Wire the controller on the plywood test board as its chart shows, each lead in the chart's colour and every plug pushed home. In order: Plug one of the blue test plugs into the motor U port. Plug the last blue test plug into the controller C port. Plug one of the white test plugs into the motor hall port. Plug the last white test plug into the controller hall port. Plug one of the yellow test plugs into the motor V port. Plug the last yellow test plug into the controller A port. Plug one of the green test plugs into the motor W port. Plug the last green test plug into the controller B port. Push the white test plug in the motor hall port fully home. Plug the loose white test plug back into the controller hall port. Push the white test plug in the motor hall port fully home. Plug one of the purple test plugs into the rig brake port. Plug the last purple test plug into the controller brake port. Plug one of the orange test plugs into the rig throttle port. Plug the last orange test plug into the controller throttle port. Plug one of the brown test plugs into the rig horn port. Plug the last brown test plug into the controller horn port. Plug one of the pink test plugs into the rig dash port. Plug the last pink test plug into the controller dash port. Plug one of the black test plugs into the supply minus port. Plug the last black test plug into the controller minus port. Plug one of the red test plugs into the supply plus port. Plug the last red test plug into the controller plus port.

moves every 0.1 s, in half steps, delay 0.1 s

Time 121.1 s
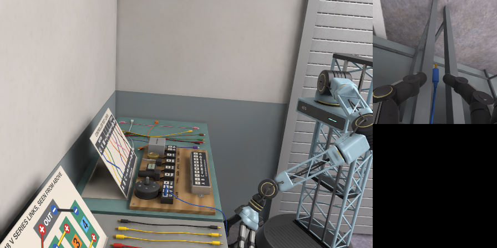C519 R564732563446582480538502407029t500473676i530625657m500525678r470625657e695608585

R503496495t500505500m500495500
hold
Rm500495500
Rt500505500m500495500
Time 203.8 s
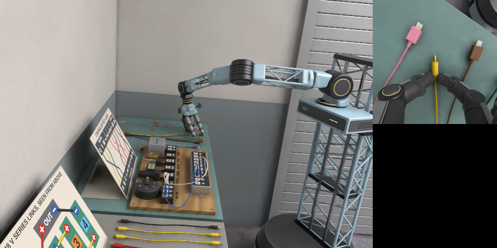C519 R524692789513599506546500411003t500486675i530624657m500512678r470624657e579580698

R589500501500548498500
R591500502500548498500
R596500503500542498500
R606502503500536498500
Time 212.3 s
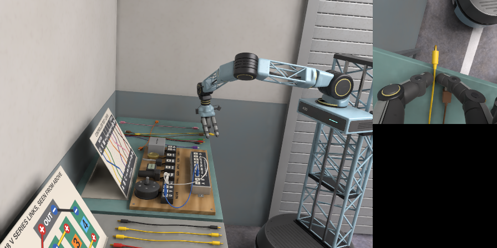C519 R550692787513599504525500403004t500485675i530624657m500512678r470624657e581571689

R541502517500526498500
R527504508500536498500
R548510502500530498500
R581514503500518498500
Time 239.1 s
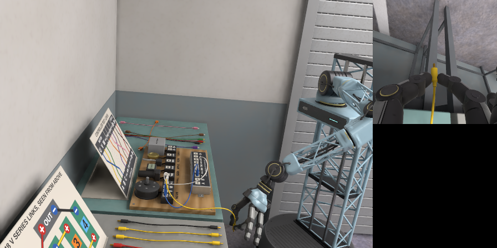C519 R572713572445581477542502409006t500483675i530612667m500513678r470612667e703589584

R486372534496470499500i500492505r500492505e499440502
R484374535496468499500i500492505r500492505e481434505
R478374534493468498500i500492504r500492504e463428507
R458382539493466498500e430438509
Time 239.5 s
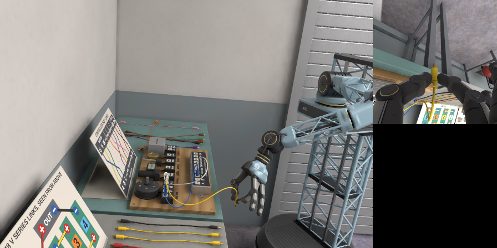C519 R571686579453580463560499420006t500483675i530603673m500513678r470603673e704575585

R434396543494466500500e402450512
R410426543496468499500i500496501r500497501e373468519
R395450543495470497500e358490525
R389468542495472497500
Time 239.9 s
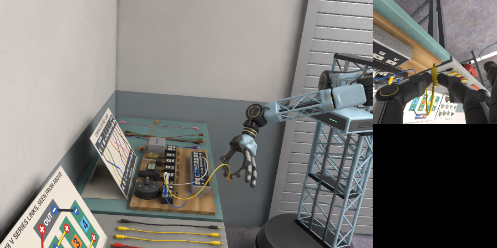C519 R559664586463579450577496437006t500484675i530597675m500513678r470597675e686565587

R388476540493474498500
R403498532494480500500
R427530520496486501500
R456550507e443546518
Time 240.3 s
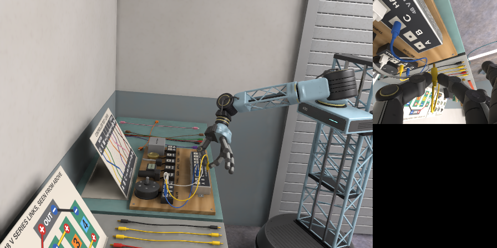C519 R537659594475577442587492452006t500484675i530594676m500513678r470595676e656566595

R477550499498498500500e473544507
R492536500e486526503
R498516500
hold
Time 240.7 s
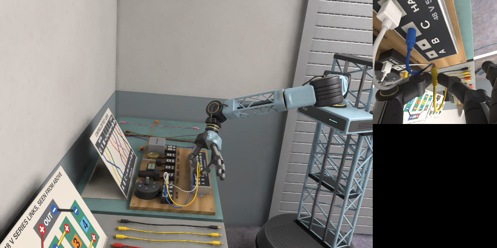C519 R530669595477577440589492455006t500484675i530594676m500513678r470595676e648574598

hold
hold
R499506502502500501500
R498512507
R499516504
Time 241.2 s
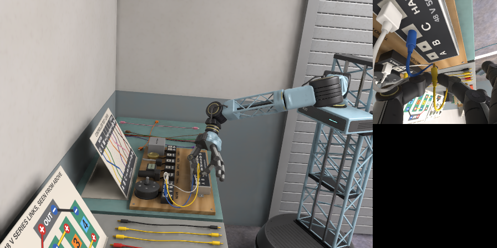C519 R530670595476577441589493455006t500484675i530594676m500513678r470595676e648575598

R499516502
R500514502
R500510502
R500508502
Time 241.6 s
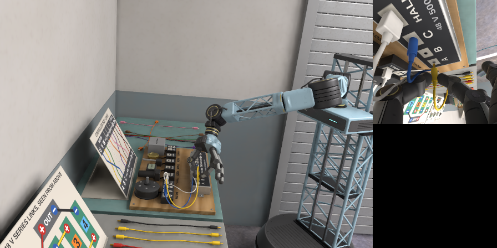C519 R530673596476577441589493455006t500484675i530594676m500513678r470595676e647576598

R500508500
R500506500
hold
hold
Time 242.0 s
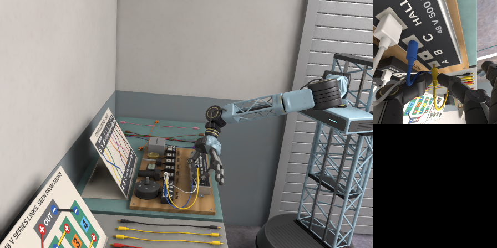C519 R530674596476577441589493455006t500484675i530594676m500513678r470595676e647577598

R500510500
R500518500
R500522502
R500522502
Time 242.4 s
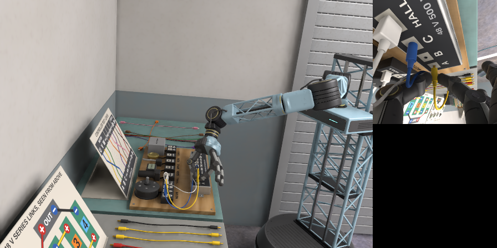C519 R530676596476577441589493455006t500484675i530594676m500513678r470595676e647578598

R500524500502500500500
R500526500
hold
hold
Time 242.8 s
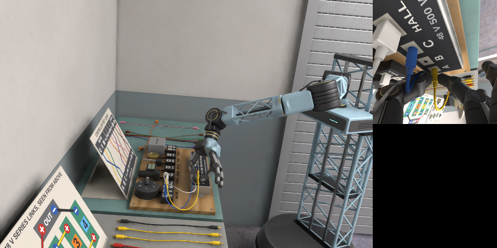C519 R530677596476577441589494455005t500484674i530594676m500513678r470595676e646579598

R500508500e505512497
R500500502e505506497
R500496500
R500494500
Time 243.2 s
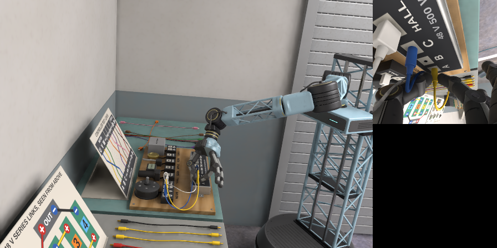C519 R530677596476577441589494455006t500484675i530594676m500513678r470595676e647580598

R500494502
hold
hold
Rt500519491i500504499m500469483r500502499
R500498502t500509496i500513494m500484492r500514493
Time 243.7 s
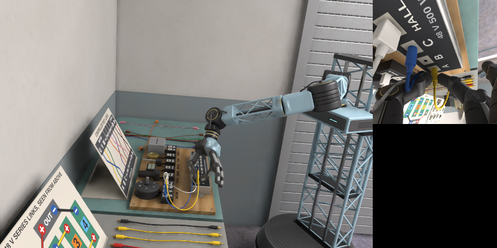C519 R530677596476578441589493455006t500484675i530594676m500513678r470595676e647579598

Rt500497500i500522488m500502499r500517491
Rt500492501i500522486m500509500r500521487
Rt500492501i500516489m500510500r500516489
R500498502t500492501i500511491r500513490
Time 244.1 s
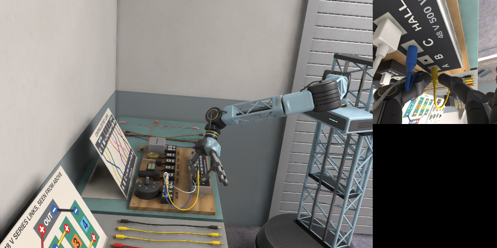C519 R530676596476577441589494455015t500480675i530616664m500518677r470615665e647579598

R501494504t500494501m500503501
R504482507
R506466515m500499500r500502498
R510454522
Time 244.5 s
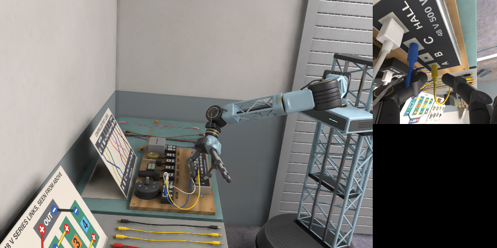C519 R530674597476577441589494455026t500473676i530624657m500523678r470624658e647578598

R515440544501502498500
R520428565503504497500t500501500r500502498e505452505
R523428593506508492500t500502500r500503497e502452508
R524436612509514487500t500503500e495456512
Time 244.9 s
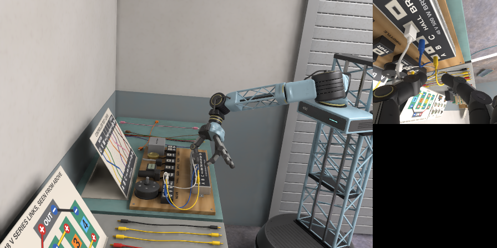C519 R534660608476578443588493453026t500473676i530625657m500522678r470622659e649569598

R518448623513518484500e483462516
R512466631515520484500e472478519
R505486635516522482500e457492525
R497502637517524479500e446504530
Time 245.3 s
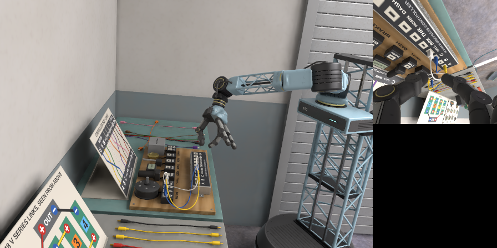C519 R538651635477585453580489440023t500476676i530625657m500522678r470622659e646561601

R495508637517524479500e440512533
R495508639517524479500e437518536
R494508640518524481500e437520538
R493508636518524481500e434526543
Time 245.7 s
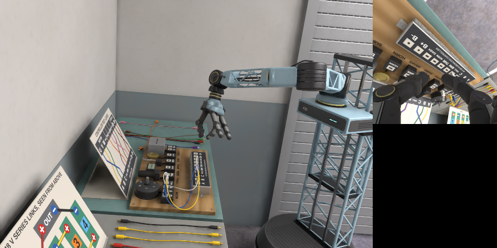C519 R538652664483593467566486426023t500476676i530625657m500522678r470622659e634562608

R495510619516522482500e440526542
R496508598513518486500e451520537
R498504575510514491500e466516527
R498504552506510492500
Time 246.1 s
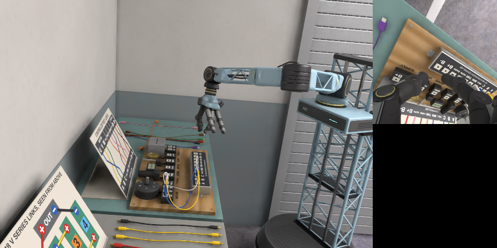C519 R537654686489597478554487417023t500476676i530625657m500522678r470622659e622567617

R499504527505506495500
hold
hold
R500498500
